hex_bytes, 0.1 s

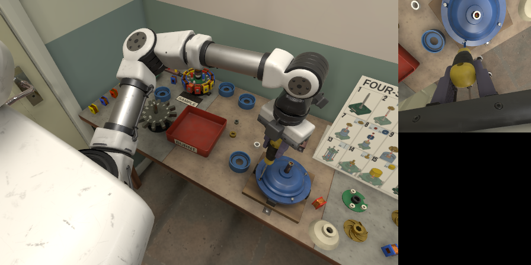R 188 470 332, 0 100 0, 61 0 -79, 30. Base. Camera 1499, 0 77 63, 100 1 0

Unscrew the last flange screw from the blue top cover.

7FD808800803805546D0B800800800
